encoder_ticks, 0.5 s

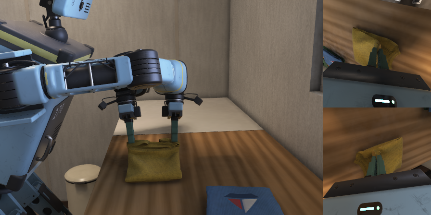R joints 123 -3 -107 75 -81 96 76, 487 1 892, -5 -36 -93, 1 -93 36, 4. L joints 99 26 -83 133 66 -82 103, 337 -1 894, 11 -35 -93, 4 94 -34, 6. Torso joints 402. Base. Camera 426 -1046 1262, 2 97 -24, 100 -3 -3
3453,2013,826,2899,1125,3138,2909,4,3177,2346,1102,3559,2801,1117,3219,6,402,0,0,2048

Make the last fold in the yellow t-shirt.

3407,1957,808,2825,1105,3117,2899,0,3137,2405,1066,3572,2750,1156,3184,5,404,0,0,2048
